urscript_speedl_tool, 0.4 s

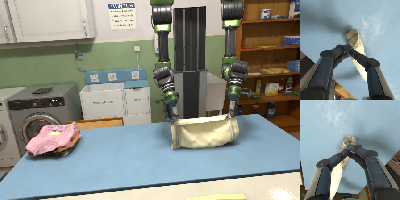R 80 431 1003, -1 100 6, -49 -6 87, 0, tips 0 -9 143, 12 1 146, -12 2 146. L 401 431 1031, -1 100 6, -47 5 -88, 0, tips 0 4 144, 12 -5 146, -12 -8 147. Base. Camera 1458, -2 31 95, 100 6 0

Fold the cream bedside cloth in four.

speedl(in_tool([0.027, -0.060, 0.057, -0.02, -0.01, 0.00]), a=5) # right
rq_move(254) # right
set_thumb([0.000, 0.000, 0.000]) # right
set_index([0.000, 0.000, 0.000]) # right
set_middle([0.000, 0.000, 0.000]) # right
speedl(in_tool([0.036, 0.055, 0.059, 0.02, -0.01, -0.04]), a=5) # left
rq_move(255) # left
set_thumb([0.000, 0.000, 0.000]) # left
set_index([0.000, 0.000, 0.000]) # left
set_middle([0.000, 0.000, 0.000]) # left
set_base([0.000, 0.000, 0.000])
